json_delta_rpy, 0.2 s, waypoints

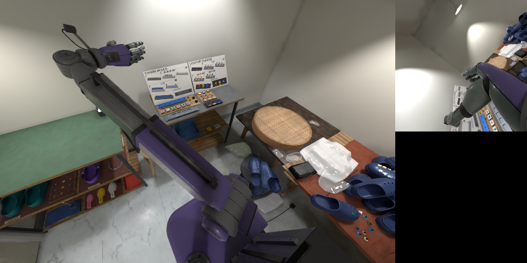R 713 49 624, 85 -53 -4, -53 -84 -7, 93, tips 15 -10 122, 21 103 119, 4 105 123, -13 105 119, -28 102 98. Base. Head -31 50. Camera 20 132 814, 54 -33 -77, -52 -85 0

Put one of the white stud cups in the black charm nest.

{"arm": {"position": {"x": 1.4, "y": 0.0, "z": -0.5}, "rotation": {"roll": 0.1, "pitch": 0.0, "yaw": 0.0}}, "base": {"forward": 113.3, "left": -5.0, "turn_left": 0.1}, "head": {"pan": 0.0, "tilt": -0.1}}
